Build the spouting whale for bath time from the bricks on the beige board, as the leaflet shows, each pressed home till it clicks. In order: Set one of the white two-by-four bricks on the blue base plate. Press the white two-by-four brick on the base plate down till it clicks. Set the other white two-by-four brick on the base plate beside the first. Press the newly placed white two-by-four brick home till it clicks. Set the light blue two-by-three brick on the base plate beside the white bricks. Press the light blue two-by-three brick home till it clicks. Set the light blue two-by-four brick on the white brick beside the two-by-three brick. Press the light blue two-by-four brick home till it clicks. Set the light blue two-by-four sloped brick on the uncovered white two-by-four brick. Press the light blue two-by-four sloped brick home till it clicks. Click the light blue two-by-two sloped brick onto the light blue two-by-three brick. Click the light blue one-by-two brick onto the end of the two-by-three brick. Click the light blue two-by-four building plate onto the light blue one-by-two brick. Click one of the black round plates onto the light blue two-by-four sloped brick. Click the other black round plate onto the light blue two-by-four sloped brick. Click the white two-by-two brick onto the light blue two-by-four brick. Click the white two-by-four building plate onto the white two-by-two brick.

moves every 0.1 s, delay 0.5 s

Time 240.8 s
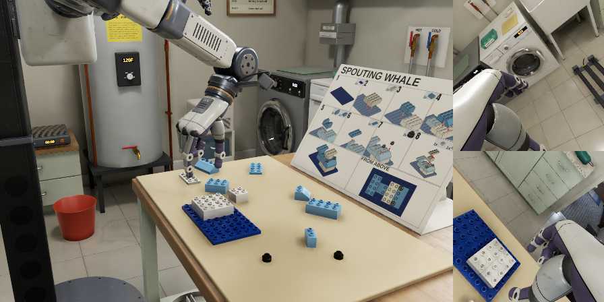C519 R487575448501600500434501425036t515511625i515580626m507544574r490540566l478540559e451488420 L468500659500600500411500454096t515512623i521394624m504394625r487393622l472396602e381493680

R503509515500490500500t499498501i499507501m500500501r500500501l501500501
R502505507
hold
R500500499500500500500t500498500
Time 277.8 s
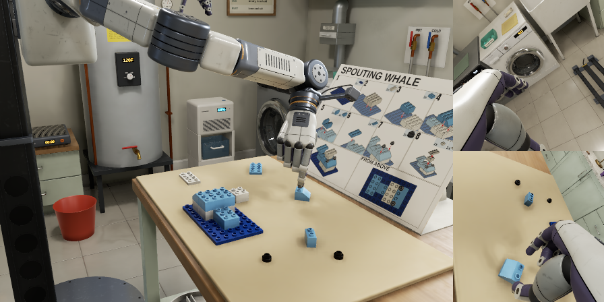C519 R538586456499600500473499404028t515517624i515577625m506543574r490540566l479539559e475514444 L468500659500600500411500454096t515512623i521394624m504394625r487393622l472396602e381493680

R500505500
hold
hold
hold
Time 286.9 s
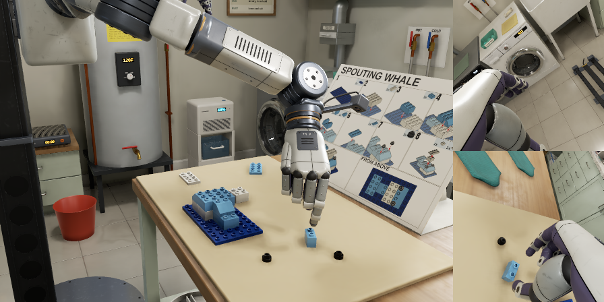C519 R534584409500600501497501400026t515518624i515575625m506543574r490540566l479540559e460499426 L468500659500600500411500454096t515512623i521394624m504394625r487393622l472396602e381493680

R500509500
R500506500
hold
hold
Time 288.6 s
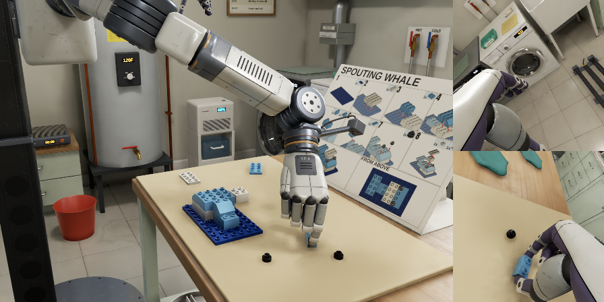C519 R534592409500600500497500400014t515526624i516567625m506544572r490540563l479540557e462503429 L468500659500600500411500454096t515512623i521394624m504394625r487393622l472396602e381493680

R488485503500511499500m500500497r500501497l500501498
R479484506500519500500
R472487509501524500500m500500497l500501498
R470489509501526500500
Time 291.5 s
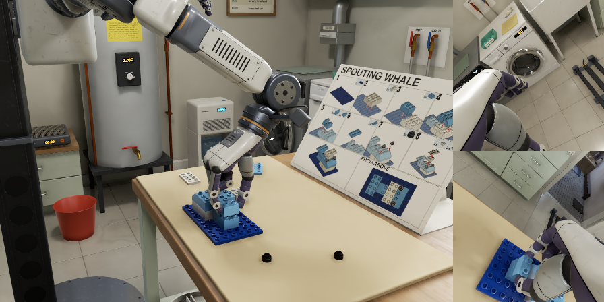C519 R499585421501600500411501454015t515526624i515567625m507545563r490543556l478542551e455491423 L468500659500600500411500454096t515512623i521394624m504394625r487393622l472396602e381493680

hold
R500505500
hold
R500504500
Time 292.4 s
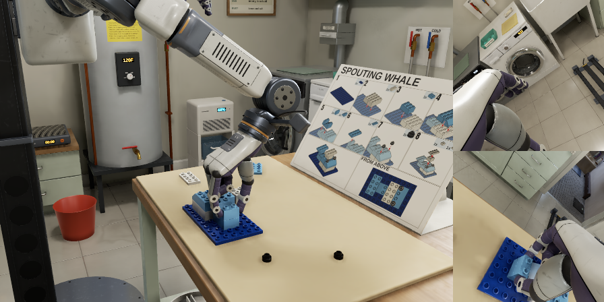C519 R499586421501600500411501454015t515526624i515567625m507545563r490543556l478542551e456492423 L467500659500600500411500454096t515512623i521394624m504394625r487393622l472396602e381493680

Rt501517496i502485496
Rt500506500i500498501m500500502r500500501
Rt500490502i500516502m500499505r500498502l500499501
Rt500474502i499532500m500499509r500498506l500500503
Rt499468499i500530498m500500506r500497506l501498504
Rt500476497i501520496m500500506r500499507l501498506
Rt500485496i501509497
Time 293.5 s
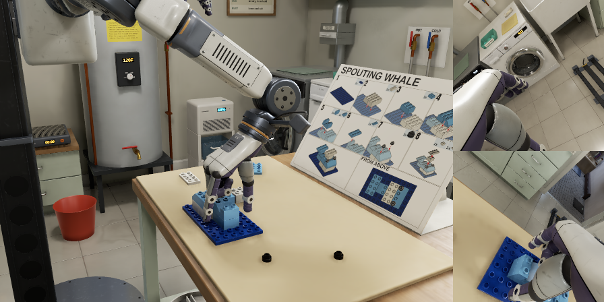C519 R499587421500600500411501454057t515499626i514598626m507544571r490540562l478540555e456492423 L468500659500600500411500454096t515512623i521394624m504394625r487393622l472396602e381493680

hold
hold
hold
hold
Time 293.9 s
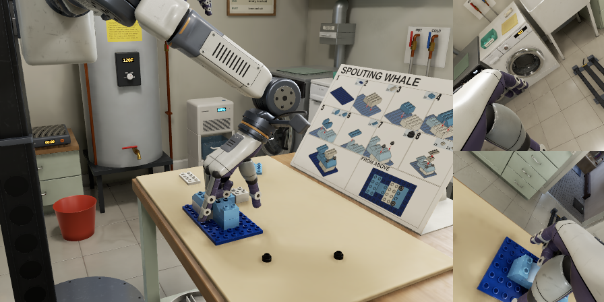C519 R499587421501600500411501454069t515488623i515601625m507543574r490540566l478539560e456492423 L468500659500600500411500454096t515512623i521394624m504394625r487393622l472396602e381493680

hold
R501491504500501500500t500512501i500494500
R502482511500502500500t500516500i500489500
R505479526500505500500t500515497
R508482541500508501500t500511491i500489490
R510487550500510501500t501512484i501488482
R511492552500511501500t501511486i501490484
R511496553500511501500t501512492i501491492
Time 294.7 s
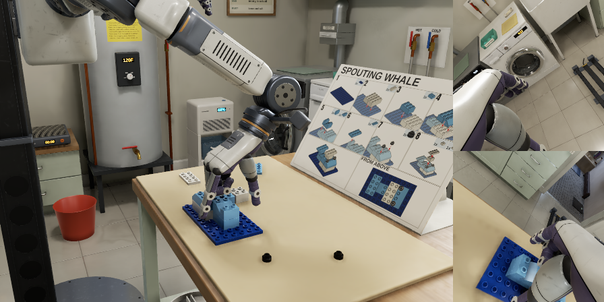C519 R499582424501600500410501456052t515501624i515592625m507543574r490540566l478539560e455490423 L468500659500600500411500454096t515512623i521394624m504394625r487393622l472396602e381493680

R511498553500510501500t501510497i501490498
R511499554500511500500t501504499i501495500
R511500553500511500500i501495500
R511502554500511501500e520522525
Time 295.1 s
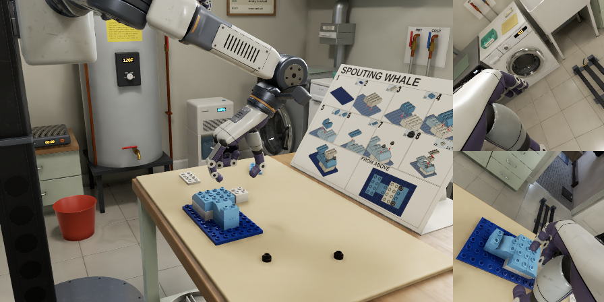C519 R503577442500600500405500468031t516515609i516578609m507543574r490540566l478539560e459496425 L468500659500600500411500454096t515512623i521394624m504394625r487393622l472396602e381493680

R511505553500511501500t500501500e522518528
R511508554500511501500t500504500e521516530
R511510551500510500500t499500500i500499500e520515531
R509516548501509500500t500504499i501495498m500500499r500500498l500500498e517515530
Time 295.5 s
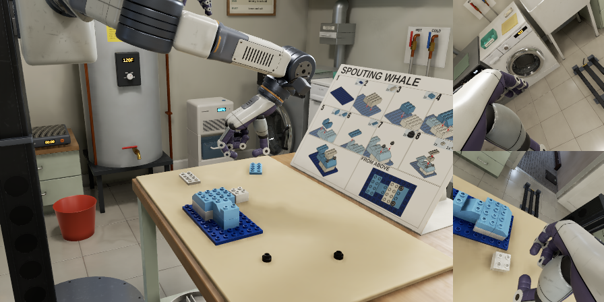C519 R508576465499600500401499484019t517523606i517570608m507543574r490540566l478539560e467507434 L468500659500600500411500454096t515512623i521394624m504394625r487393622l472396602e381493680

R508521540501508500500t500501500i500498500m499500500r500500499l501500500
R505522526500506500500t500505499i500496499m500500498r500500498l501500499
R502519510t500500501i499503501m500500501r500500501l500500501
R500512502
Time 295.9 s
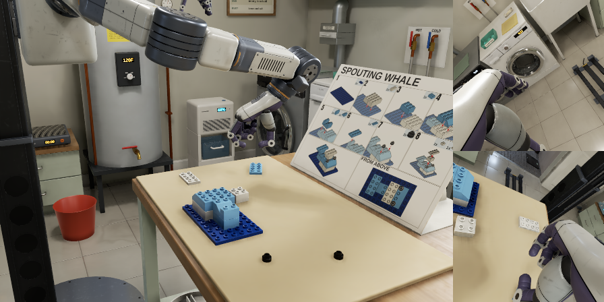C519 R514580490498600499400498501016t517524606i518567608m507543574r490540566l478539560e477515446 L468500659500600500411500454096t515512623i521394624m504394625r487393622l472396602e381493680

Rl500500501
hold
hold
R501504499501500500500
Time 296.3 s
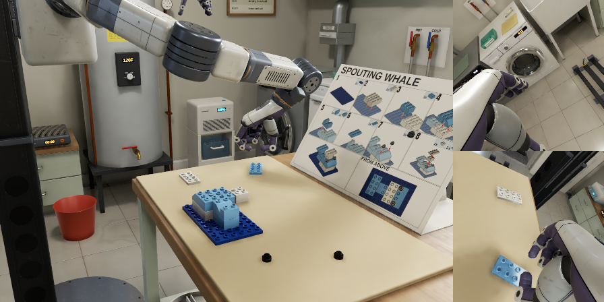C519 R516588499497600499400497508011t517528606i518564607m506543573r490540565l479539559e481520456 L468500659500600500411500454096t515512623i521394624m504394625r487393622l472396602e381493680

R502508499
R502512499501499500500
R501513499
R500512500
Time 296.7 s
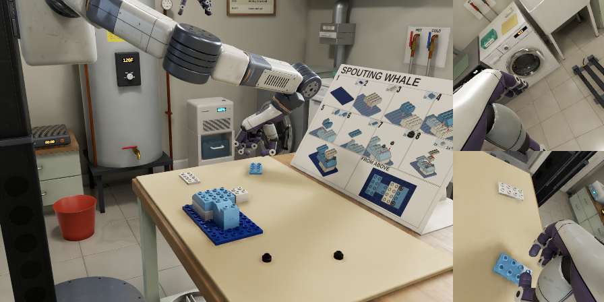C519 R516589499497600500400497508014t517527607i517567608m506543574r490540566l479539560e481521456 L468500659500600500411500454096t515512623i521394624m504394625r487393622l472396602e381493680

R500510500
R500507500
R500505499
hold
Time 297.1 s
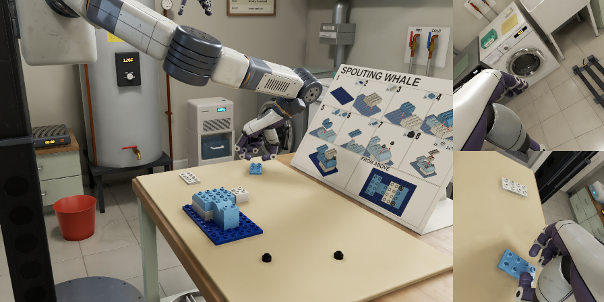C519 R517593499497600501400497507014t517526607i517567608m506543574r490540566l479539560e481522457 L468500659500600500411500454096t515512623i521394624m504394625r487393622l472396602e381493680

hold
hold
Rt501505499i501495500
hold
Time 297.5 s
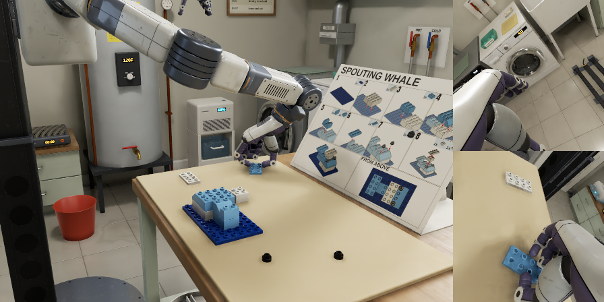C519 R517597499497600501400497507014t517526607i517567608m506543574r490540566l479539560e481524458 L468500659500600500411500454096t515512623i521394624m504394625r487393622l472396602e381493680

Rt500504500i500495500
Rt500502500i500495500
Rt500498500i500499500
Rt501501498i501497498m500500498r500500499l500500499
Rt500504497i501495496m500500497r500500497l501500497
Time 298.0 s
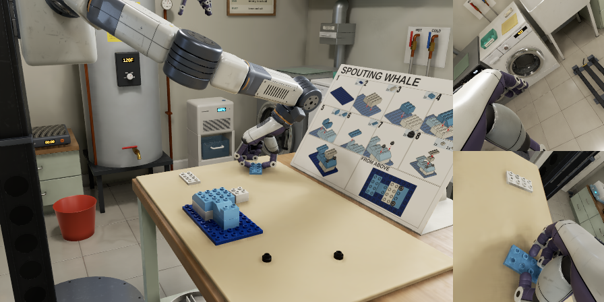C519 R516597499497600501400497507010t517529606i518565608m506543574r490540566l479539560e481524458 L468500659500600500411500454096t515512623i521394624m504394625r487393622l472396602e381493680

Rt500505498i501494497m500500497
Rt500506498i501492497m500500497r500500497l501501497
Rm500500497r500500497l501500497
Rt500506497m500500497r500500497l500500498
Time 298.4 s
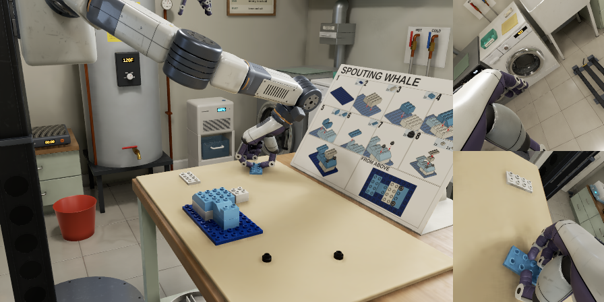C519 R516597499497600501400497507008t518529606i518562608m506543574r490540566l479539559e481524458 L468500659500600500411500454096t515512623i521394624m504394625r487393622l472396602e381493680

Rt500507497m500500497r500500497l500500498
R500496499500499500500
R499489496500496500500m500500497r500501497l500501498
R497483487500490500500
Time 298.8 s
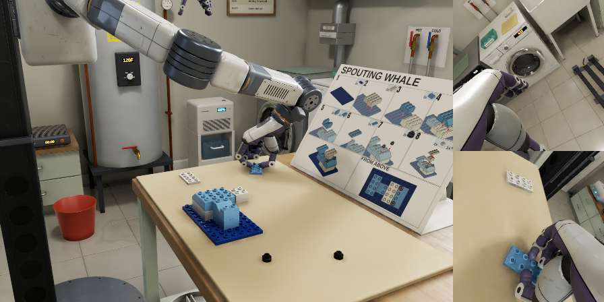C519 R517597499497600501400497507007t518530607i518562608m506544570r490540562l479540555e481524458 L468500659500600500411500454096t515512623i521394624m504394625r487393622l472396602e381493680

R495482475500482500500m500500497l500501498
R493484468500476500500m500501498r499501499
R493487465500474500500
R493490463499472500500
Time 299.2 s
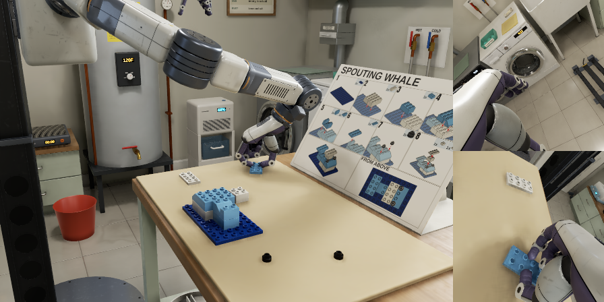C519 R516594498497600501400497502007t518530607i518562608m506544566r490541558l479540553e481523457 L468500659500600500411500454096t515512623i521394624m504394625r487393622l472396602e381493680

R493492464499472500500r500501499l500501499
R493492464499473500500
R492493464500473500500
R492494463500472500500
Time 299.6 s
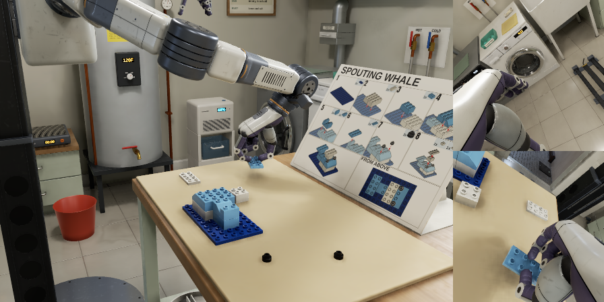C519 R513587484498600500405498467008t518530607i518562608m506544563r490542557l478541551e478517449 L468500659500600500411500454096t515512623i521394624m504394625r487393622l472396602e381493680

R492495463499472500500
R493495463499472500500
R493495463500472500500
R492496464500473500500
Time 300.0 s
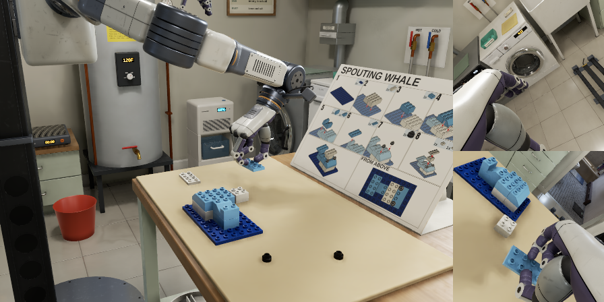C519 R510584470498600499423498436008t518530607i518562608m506544563r490542556l478542551e473510439 L468500659500600500411500454096t515512623i521394624m504394625r487393622l472396602e381493680

R492497464500473500500
R493497464499472500500
R493497463499472499500
R493497463500473499500
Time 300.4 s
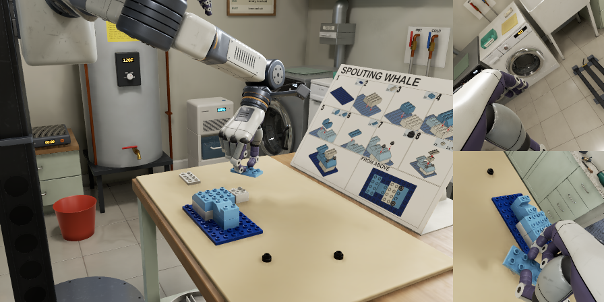C519 R507582454499600498456498410008t518530607i518562608m506544563r490542556l478542550e464500429 L468500659500600500411500454096t515512623i521394624m504394625r487393622l472396602e381493680

R492498463500473500500
R492500465500473500500
R493502468500475500500
R495504475500481500500
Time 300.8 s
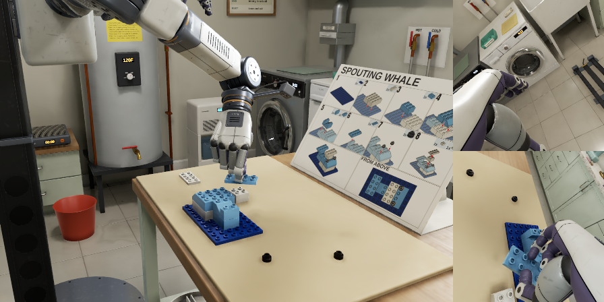C519 R504581439500600497496497400008t518530607i518562608m506544563r490542556l478542550e453488421 L468500659500600500411500454096t515512623i521394624m504394625r487393622l472396602e381493680

R497506483500487500500
R499506492500493499500
R500503496
hold
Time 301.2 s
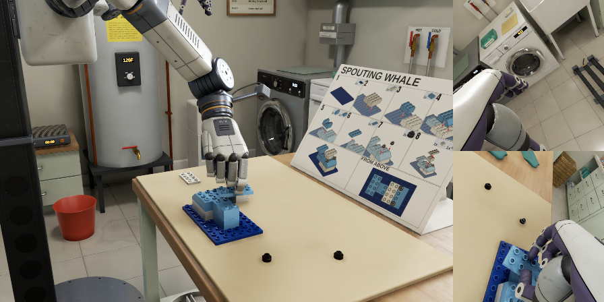C519 R500581424501600498534497406008t518530607i518562608m506544563r490542556l478542550e442474418 L468500659500600500411500454096t515512623i521394624m504394625r487393622l472396602e381493680

R500500500
hold
R500501501500499500500
R501502500500498500500
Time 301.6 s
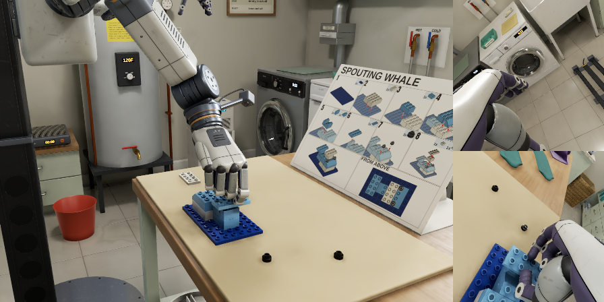C519 R499583419502600498546497411008t518530607i518562608m506544563r490542556l478542550e441471418 L468500659500600500411500454096t515512623i521394624m504394625r487393622l472396602e381493680

R501503500500497500500
R501504500499498499500
R500504500497500499500
R499504500495501498500
R499505501495500498500
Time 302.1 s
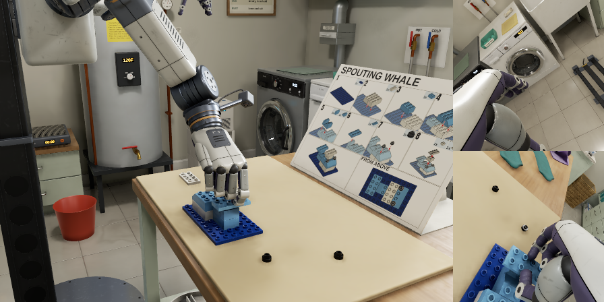C519 R499583419502600498547497412008t518530607i518562608m506544563r490542556l478542550e441471418 L468500659500600500411500454096t515512623i521394624m504394625r487393622l472396602e381493680

R500507501497500498500
R500508500
R500508500
R500509500500500501500
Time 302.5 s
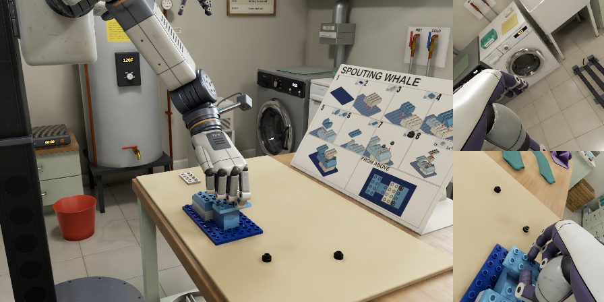C519 R499584419504600493548492413008t518531607i518562608m506544563r490542556l478542550e442473418 L468500659500600500411500454096t515512623i521394624m504394625r487393622l472396602e381493680

hold
R500508499
R500506499
R500505499
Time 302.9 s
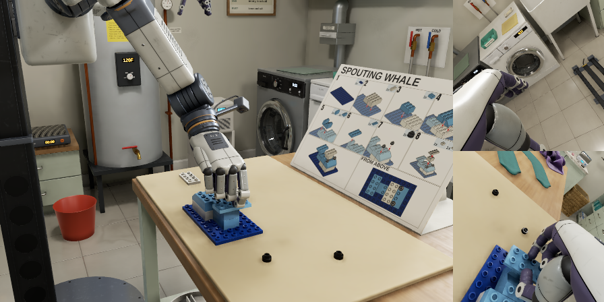C519 R499585419506599490548488413007t518531605i518563608m506544563r490542556l478542550e443474418 L467500660500600500411500454096t515512623i521394624m504394625r487393622l472396602e381493680

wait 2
R500505499503500502500
R501504498506500504500
R501505499505500503500
hold
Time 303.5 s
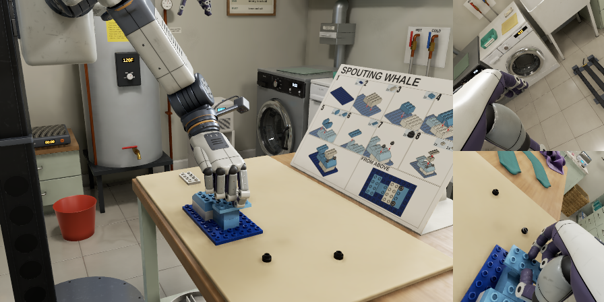C519 R499585419506599490548489413007t518531605i518563608m506544563r490542556l478542550e443474418 L467500660500600500411500454096t515512623i521394624m504394625r487393622l472396602e381493680

R500507500
R500509500
R500510500
R500511500t500505498i502490496r500501500
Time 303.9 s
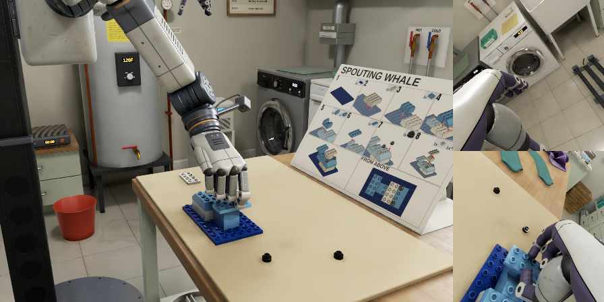C519 R499585419503600496549495413007t518531606i518563608m506544563r490542556l478542550e442473418 L467500660500600500411500454096t515512623i521394624m504394625r487393622l472396602e381493680

hold
hold
R500508500
R500505500e499503499
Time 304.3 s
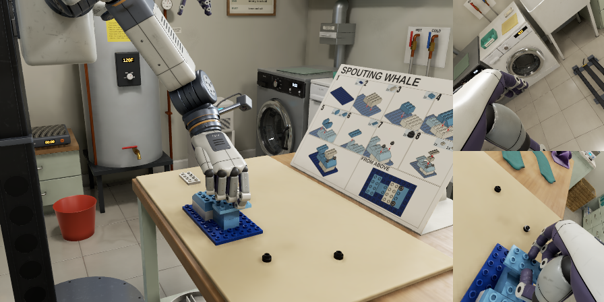C519 R499585419504600496549495413007t518531605i518563608m506544563r490542556l478542550e442473418 L467500660500600500411500454096t515512623i521394624m504394625r487393622l472396602e381493680

R500504500e497503498
hold
hold
R500505500
hold
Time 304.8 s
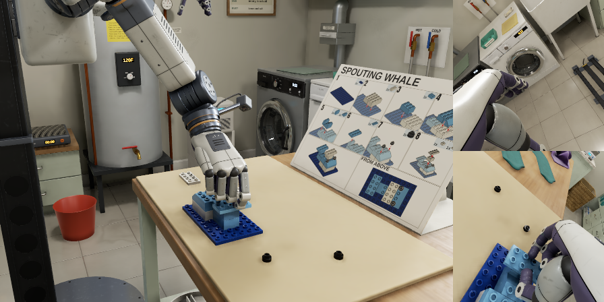C519 R499585419503600496549495413008t518531605i518563608m506544563r490543556l478542550e442473418 L467500660500600500411500454096t515512623i521394624m504394625r487393622l472396602e381493680

R500504500
hold
hold
R500506500
R500508500
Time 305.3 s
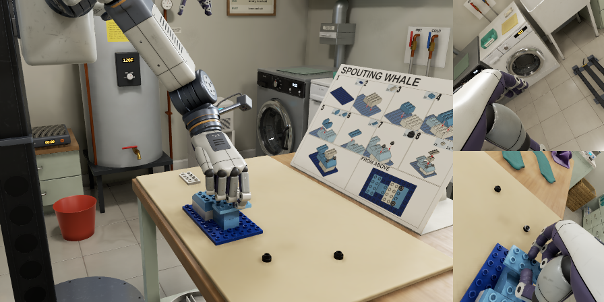C519 R499585419503600496549495413008t518531606i518563608m506544563r490543556l478542550e441473418 L467500659500600500411500454096t515512623i521394624m504394625r487393622l472396602e381493680

R500510500
R500511500
R500512500
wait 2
R500508500
R500505500
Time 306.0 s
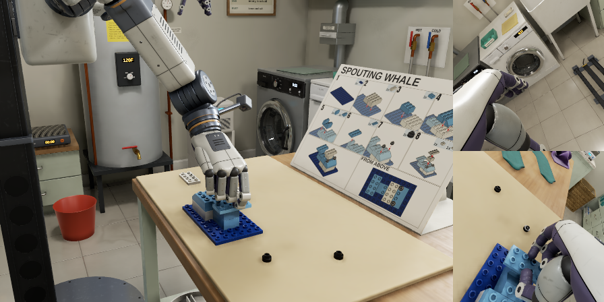C519 R499585419504600496549495413008t518531605i518563608m506544563r490543556l478542550e442473418 L467500660500600500411500454096t515512623i521394624m504394625r487393622l472396602e381493680

R500504500
hold
hold
R500502500
R500500500
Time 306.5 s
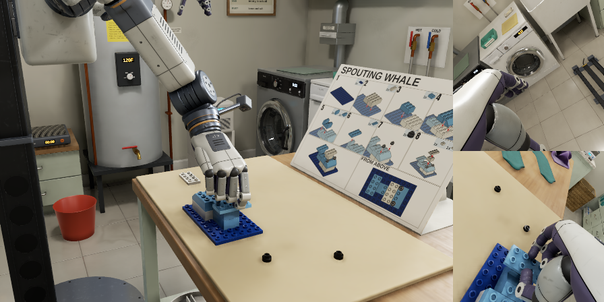C519 R499585419503600496549495413008t518531605i518563608m506544563r490543556l478542550e441473418 L467500660500600500411500454096t515512623i521394624m504394625r487393622l472396602e381493680

R500498500501500501500
R500496500
R500496500501500501500
R500497500501500501500t500507497i501492496
hold
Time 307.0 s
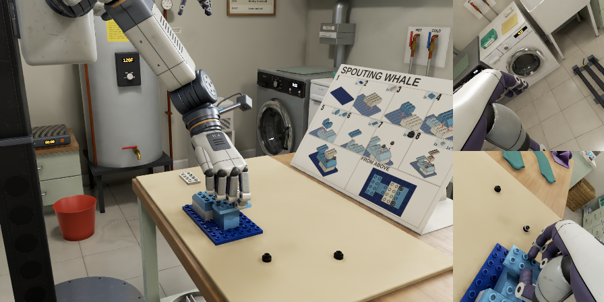C519 R499585419503600496549495413008t518531606i518562608m506544563r490543556l478542550e441473418 L468500659500600500411500454096t515512623i521394624m504394625r487393622l472396602e381493680

hold
hold
R500502499501500499500
R500504499501499497500
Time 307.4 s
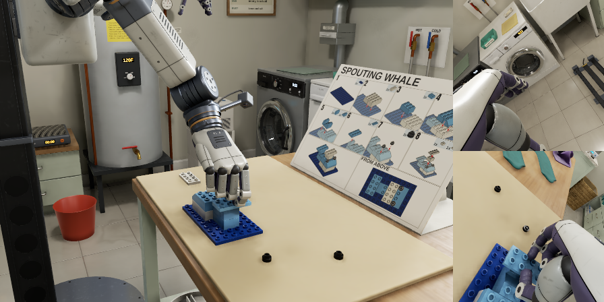C519 R499583419501600498549497413007t518531606i518562608m506544563r490543556l478542550e440471418 L468500659500600500411500454096t515512623i521394624m504394625r487393622l472396602e381493680

R500504499500499497500
R500504501498500498500
R500504501496501498500
R500505501495500498500
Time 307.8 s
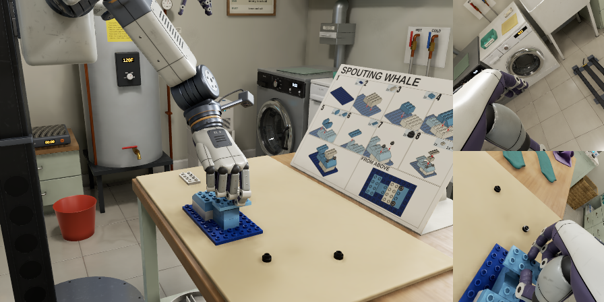C519 R499584418502600499549498413007t518531607i518562608m506544563r490543556l478542550e440471418 L468500659500600500411500454096t515512623i521394624m504394625r487393622l472396602e381493680

R500507501496500498500
R500508500498500499500
R500509500
R500509499
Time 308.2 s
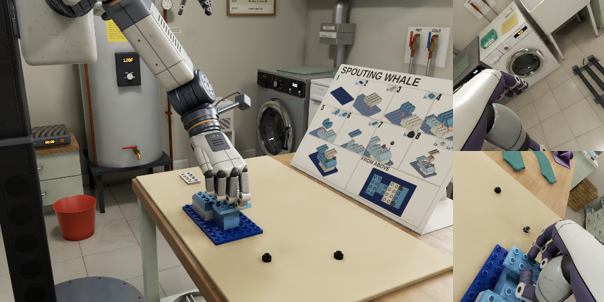C519 R500585418506600496549494413007t517531606i518562609m506544563r490543556l478542550e441473418 L468500659500600500411500454096t515512623i521394624m504394625r487393622l472396602e381493680

Rt502504501i502489495
hold
R500504499
R500503500
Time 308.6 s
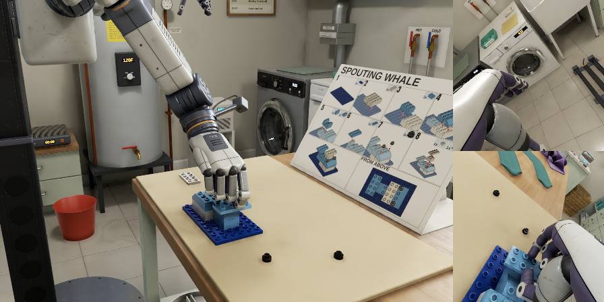C519 R500585419508599492549489413006t517533604i517564609m506544563r490543556l478542550e442474418 L467500660500600500411500454096t515512623i521394624m504394625r487393622l472396602e381493680

R500502500
hold
hold
hold
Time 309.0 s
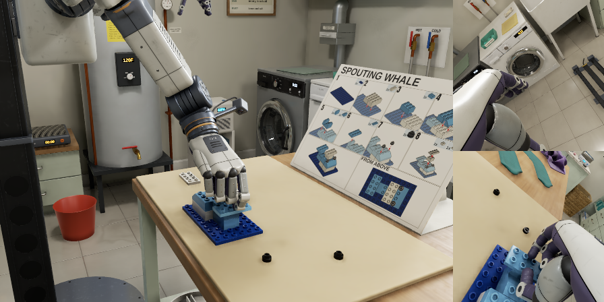C519 R500586418508599492549489413007t517532605i518563609m506544563r490543556l478542550e442474418 L467500660500600500411500454096t515512623i521394624m504394625r487393622l472396602e381493680

Rt500503499i501495497
R500501500t500500499i500499500
R500500499t500497501i500502500
R501498499t500495501i500504500
R507493497i499505500
R515488493t500498500i500504500m500499502r500499502l500499501
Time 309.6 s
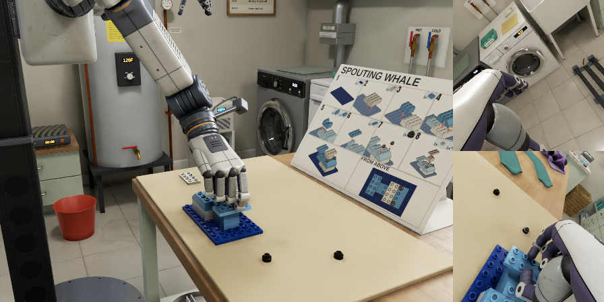C519 R499586419508599492549489413007t517532606i518563609m506544563r490543556l478542550e442474418 L468500659500600500411500454096t515512623i521394624m504394625r487393622l472396602e381493680

R528488486501500501500i500502499m500499506r500497503l500499503
R540492481502499502500i500500499r500498506l501498506
R548496478m500500506r500499505l500499504
R550499477501499501500m500500505
R549502477501499502500m500500504r500500502l500500502
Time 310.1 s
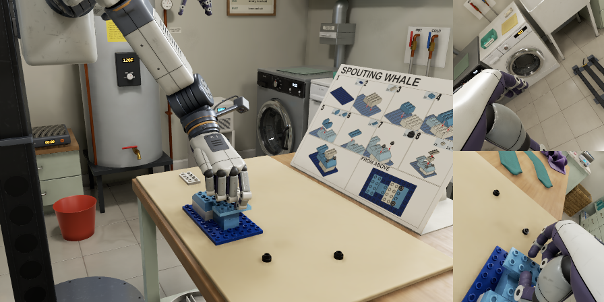C519 R501584418507599492549489413014t517527606i517567609m506544563r490543556l478542550e441473418 L468500659500600500411500454096t515512623i521394624m504394625r487393622l472396602e381493680

R548505478501500502500r500500502
R545509479501500501500m500500501r500500502
R539514482501499501500m500500501r500500502l501500502
R527517487
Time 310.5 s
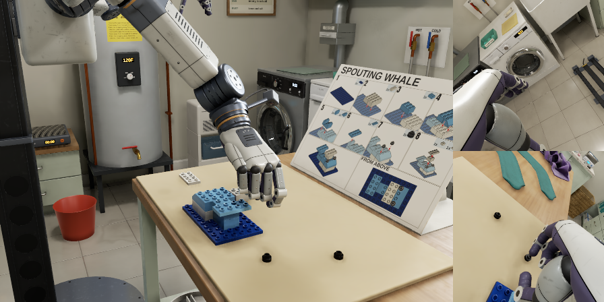C519 R518581409505600494550492414014t518527606i517568608m506543571r490541562l478540556e446479419 L468500659500600500411500454096t515512623i521394624m504394625r487393622l472396602e381493680

R513517494500500500500r500500501
R504510498l500499501
R500503500
hold
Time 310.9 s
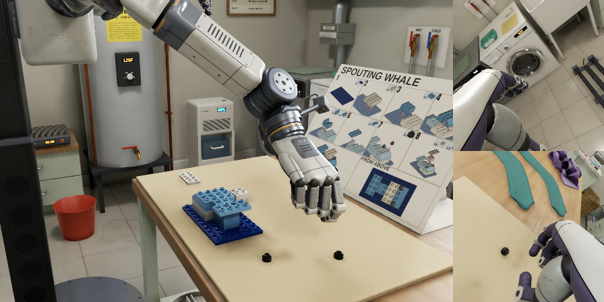C519 R538583400502600497551496414014t518527606i517568608m506543574r490541564l478540558e456492423 L468500659500600500411500454096t515512623i521394624m504394625r487393622l472396602e381493680

hold
R500506499
R500510498
R499514499
